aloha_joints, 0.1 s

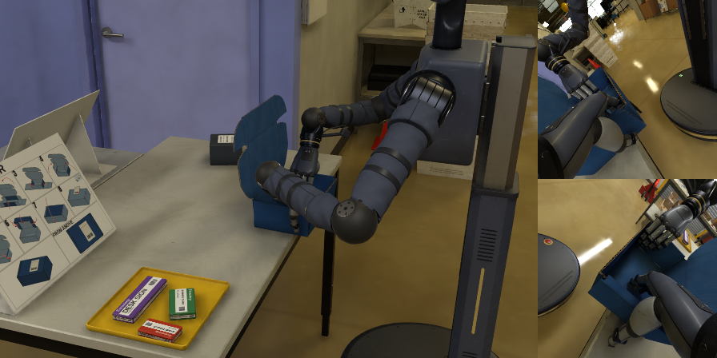R joints 41 35 -63 109 68 -71 -33, 401 -49 783, 2 -10 -99, -6 99 -10, 95, tips 15 -8 124, 21 102 125, 4 102 125, -13 102 122, -28 101 104. L joints 23 53 -41 110 94 -74 -70, 366 178 788, -3 -9 -100, 25 96 -10, 31, tips 15 -31 125, 21 -79 125, 4 -75 125, -13 -71 121, -28 -64 109. Torso joints 664. Base. Camera -48 1661 1572, 30 -87 -39, -95 -32 1
[0.397, 0.925, -0.709, 1.925, 1.636, -1.290, -1.217, 0.33, 0.015, -0.031, 0.125, 0.021, -0.079, 0.125, 0.004, -0.075, 0.125, -0.013, -0.071, 0.121, -0.028, -0.064, 0.109, 0.716, 0.606, -1.093, 1.911, 1.182, -1.234, -0.577, 0.99, 0.015, -0.008, 0.124, 0.021, 0.102, 0.125, 0.004, 0.102, 0.125, -0.013, 0.102, 0.122, -0.028, 0.101, 0.104, 0.664, 0.000, 0.000, 0.000]

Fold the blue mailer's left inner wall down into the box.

[0.401, 0.931, -0.708, 1.885, 1.711, -1.295, -1.299, 0.27, 0.015, -0.036, 0.125, 0.021, -0.077, 0.126, 0.004, -0.075, 0.126, -0.013, -0.070, 0.121, -0.028, -0.062, 0.109, 0.720, 0.594, -1.117, 1.887, 1.161, -1.262, -0.570, 0.95, 0.016, -0.008, 0.124, 0.021, 0.102, 0.125, 0.005, 0.095, 0.127, -0.013, 0.102, 0.121, -0.028, 0.102, 0.104, 0.664, 0.000, 0.000, 0.000]
